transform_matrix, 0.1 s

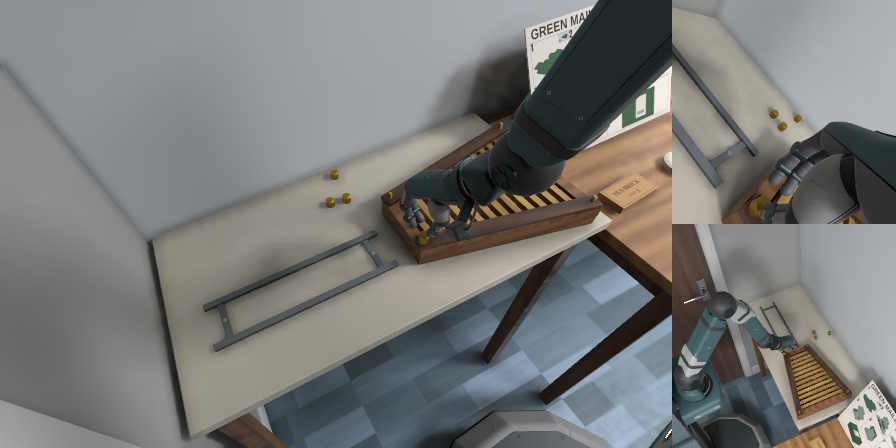R 514 72 91, 0 0 -100, 99 12 0, 17, tips 15 31 124, 24 63 125, 6 63 125. Base. Camera 222 357 594, 58 -25 -78, -49 -87 -9
matrix: -0.123 0.992 -0.003 0.514 0.992 0.123 0.000 0.072 0.001 -0.003 -1.000 0.091; gripper: 0.017; thumb: 0.015 0.031 0.124; index: 0.024 0.063 0.125; middle: 0.006 0.063 0.125
base: 0.000 0.000 0.000

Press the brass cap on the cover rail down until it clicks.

matrix: -0.123 0.992 -0.004 0.526 0.992 0.123 0.000 0.072 0.000 -0.004 -1.000 0.090; index: 0.024 0.062 0.125
